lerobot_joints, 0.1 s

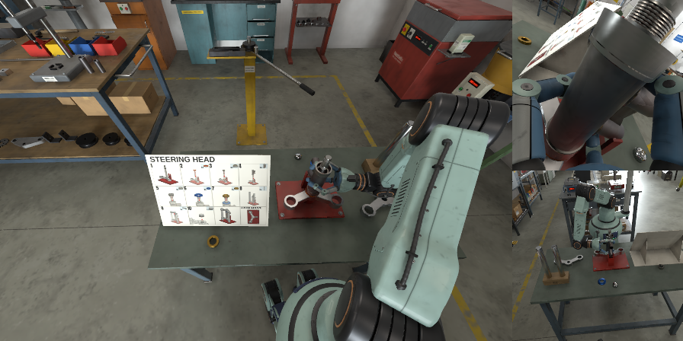R joints 46 52 110 69 98 -82, 370 -98 166, 40 92 -4, 92 -40 0, 55, tips 0 -30 143, 37 13 145, -36 9 144. Torso joints 255. Base. Camera 45 192 734, 57 -14 -81, -24 -97 0
{"j1.pos": 45.5, "j2.pos": 51.6, "j3.pos": 110.5, "j4.pos": 69.4, "j5.pos": 97.7, "j6.pos": -81.5, "grip.pos": 38, "thumb_x.pos": 0.0, "thumb_y.pos": -29.9, "thumb_z.pos": 143.3, "index_x.pos": 36.6, "index_y.pos": 13.2, "index_z.pos": 144.6, "middle_x.pos": -35.8, "middle_y.pos": 9.1, "middle_z.pos": 143.5, "t1.pos": 255.4, "forward.pos": 0.0, "left.pos": 0.0, "turn_left.pos": 0.0}

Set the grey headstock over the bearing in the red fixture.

{"j1.pos": 45.7, "j2.pos": 51.5, "j3.pos": 110.8, "j4.pos": 69.6, "j5.pos": 97.2, "j6.pos": -82.2, "grip.pos": 28, "thumb_x.pos": -2.0, "thumb_y.pos": -24.6, "thumb_z.pos": 141.9, "index_x.pos": 12.7, "index_y.pos": 9.1, "index_z.pos": 139.6, "middle_x.pos": -2.3, "middle_y.pos": 4.5, "middle_z.pos": 133.4, "t1.pos": 255.6, "forward.pos": 0.1, "left.pos": -0.1, "turn_left.pos": 0.0}
